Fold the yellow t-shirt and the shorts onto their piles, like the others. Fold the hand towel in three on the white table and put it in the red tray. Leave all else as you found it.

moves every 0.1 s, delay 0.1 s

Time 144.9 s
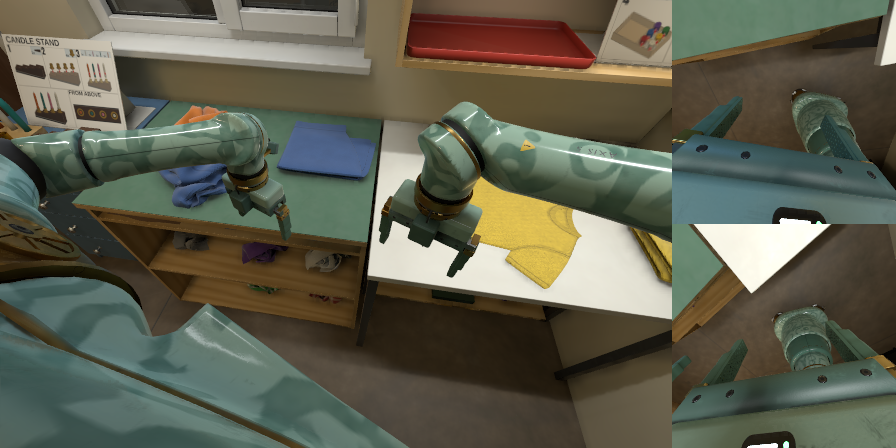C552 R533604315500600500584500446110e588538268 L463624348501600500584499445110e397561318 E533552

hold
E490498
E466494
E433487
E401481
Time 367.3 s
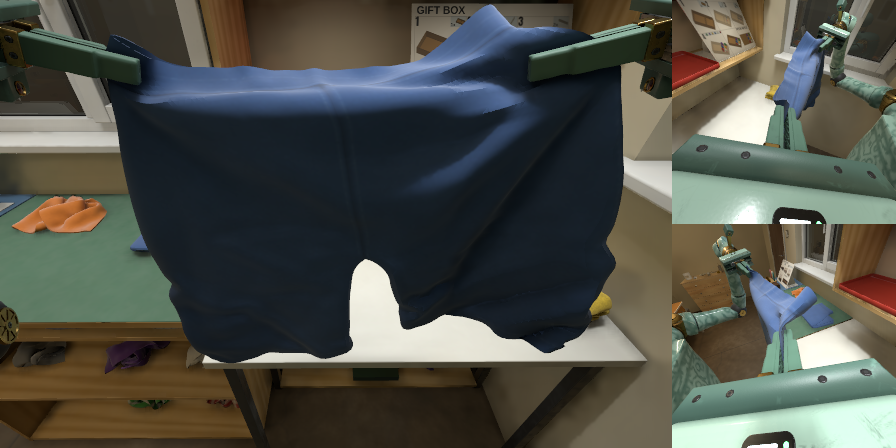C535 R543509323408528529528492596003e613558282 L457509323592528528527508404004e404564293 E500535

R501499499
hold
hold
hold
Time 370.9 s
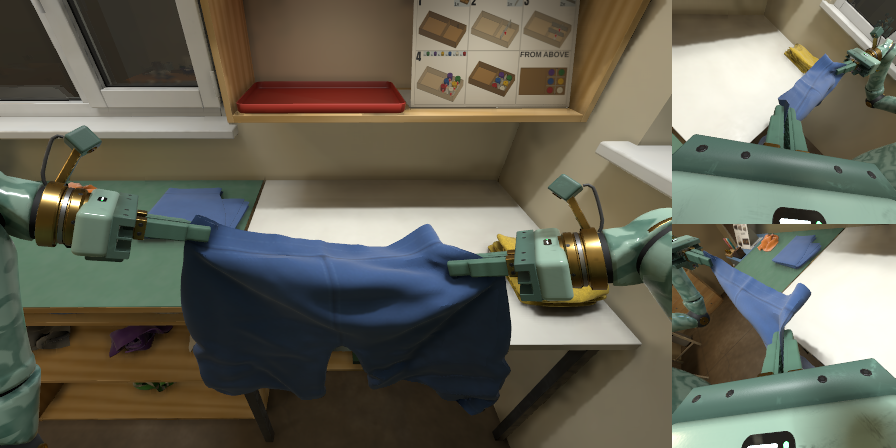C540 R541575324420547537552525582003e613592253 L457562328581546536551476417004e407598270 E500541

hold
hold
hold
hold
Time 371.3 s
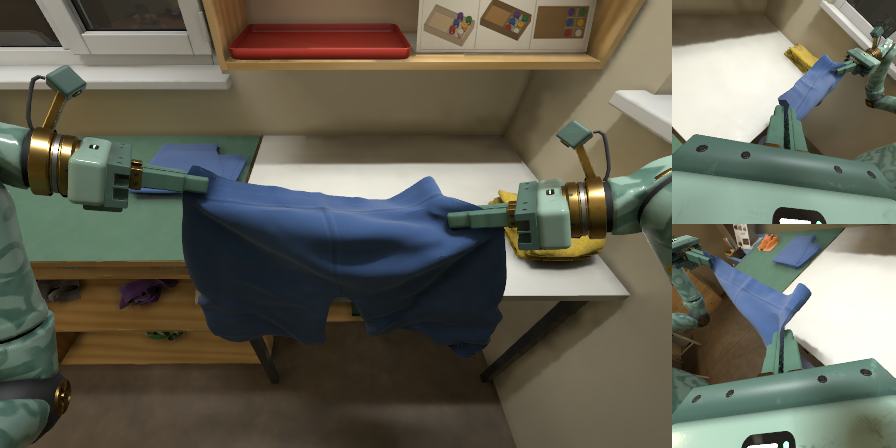C545 R541573325420547537552525582003e613591253 L457560329581546536551476417004e407596272 E500546

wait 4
B502500500
B504500500
R500500500 B507500500
B510500500
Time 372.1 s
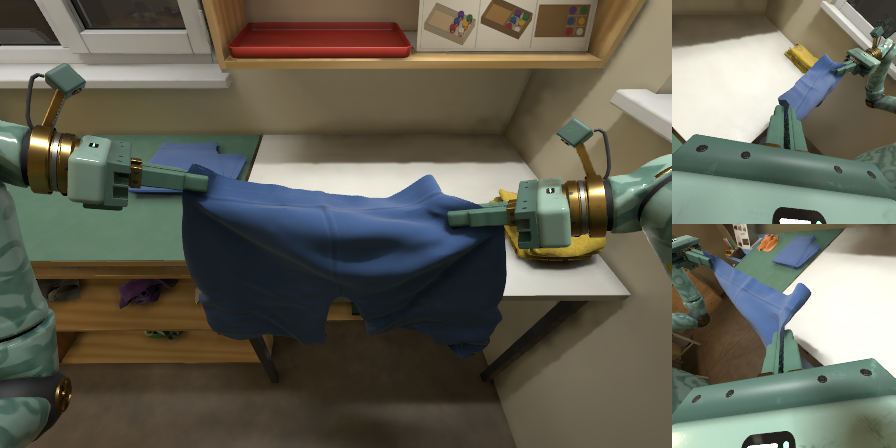C545 R541573325420547537552525582003e613591253 L457560329581546536551476417004e407596271 E500546

B513500500
B516500500
B518500500
B520500500
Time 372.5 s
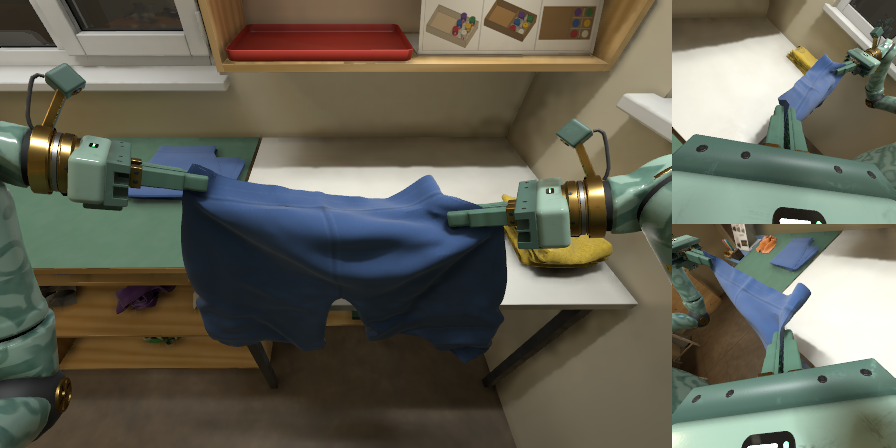C545 R541573325420547537552525582003e613591253 L457560329581546536551476417004e407596271 E500546

B522500500
B525501500
B526501500
B527500500
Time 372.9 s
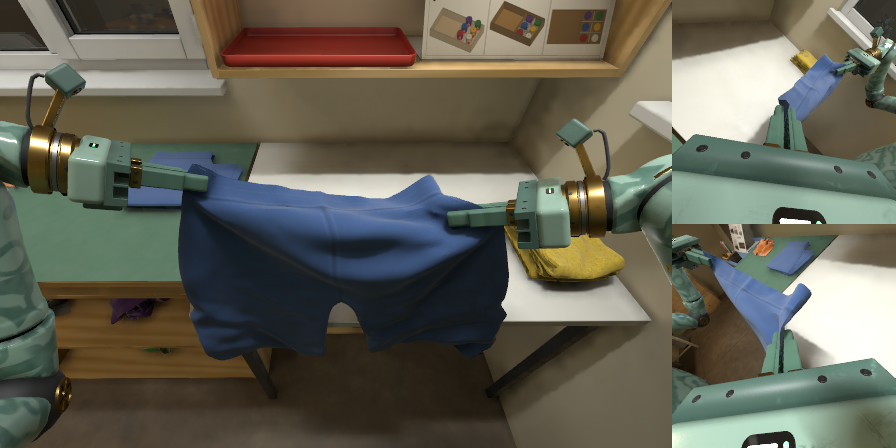C545 R541573325420547537552525582003e613591252 L457560329581546536551476417004e407596270 E500546

B528500500
B529500499
B530500499
B530500500
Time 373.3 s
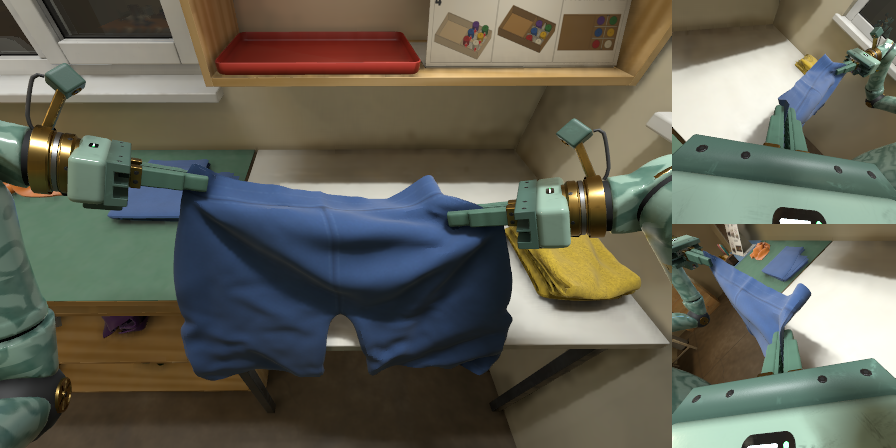C545 R541573325420547537552525582003e613591252 L457560329581546536551476417004e407596270 E500546

B529500500
B528501500
B528501500
B527500500
